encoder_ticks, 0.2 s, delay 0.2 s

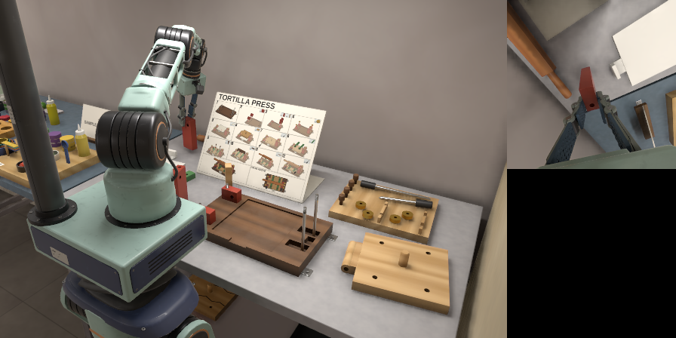R joints -27 68 9 39 3 64 -49, 643 419 977, 5 26 -97, -98 21 0, 25. Torso joints 431. Base. Camera -441 -556 1500, 75 47 -45, 53 -85 0
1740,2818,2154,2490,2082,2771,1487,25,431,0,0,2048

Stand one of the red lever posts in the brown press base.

1705,2809,2149,2414,2077,2847,1533,0,431,0,0,2048
